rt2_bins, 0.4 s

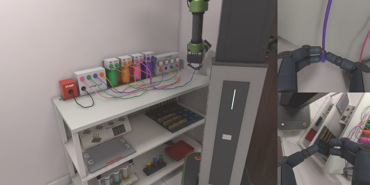R 169 -97 150, -13 63 -77, -11 76 64, 22, tips 0 -20 129, 12 19 131, -12 19 130. L 516 225 71, 26 -2 -97, 6 100 -1, 6, tips 0 11 128, 12 -12 131, -12 -13 131. Base. Camera -1202 175 591, 87 29 -40, 30 -95 -4

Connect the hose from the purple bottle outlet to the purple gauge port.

0 128 128 128 128 128 128 211 128 128 128 128 128 128 128 128 128 126 194 134 130 132 187 255 128 128 128 128 129 128 128 128 128 128 128 128
